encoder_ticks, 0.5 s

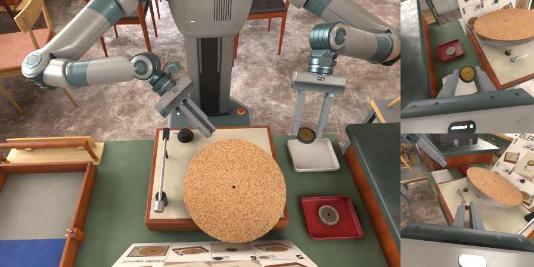R joints 65 45 -75 134 -136 53 39, 553 -20 908, 48 67 -57, 81 -58 0, 13. L joints 50 56 -44 138 -130 90 52, 575 259 915, 62 -14 -77, -22 -98 0, 52. Torso joints 620. Base. Camera 1012 -30 1514, -60 -2 -80, 1 100 -4
2790,2563,1199,3575,500,2657,2494,13,2616,2682,1551,3620,566,3075,2641,52,620,0,0,2048

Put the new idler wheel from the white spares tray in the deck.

2790,2564,1199,3575,501,2656,2494,0,2647,2605,1519,3580,644,3002,2465,43,620,0,0,2048
